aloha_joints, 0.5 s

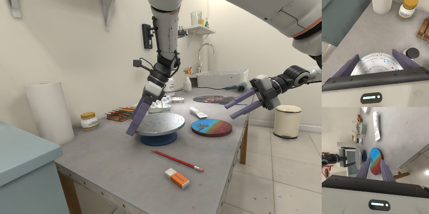R joints 73 21 -89 110 -131 32 -62, 421 186 58, 24 85 -47, -12 -46 -88, 39. L joints -27 129 2 104 -95 67 -65, 431 577 65, 8 56 -83, 99 -13 1, 128. Torso joints 192. Camera -113 575 261, 95 -18 -26, -21 -97 -8
[-0.466, 2.253, 0.043, 1.812, -1.664, 1.163, -1.128, 1.00, 1.280, 0.364, -1.549, 1.921, -2.283, 0.566, -1.084, 0.31, 0.192]

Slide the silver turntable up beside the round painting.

[-0.487, 2.303, 0.094, 1.894, -1.627, 1.192, -1.035, 1.00, 1.280, 0.365, -1.549, 1.922, -2.281, 0.565, -1.085, 0.31, 0.191]
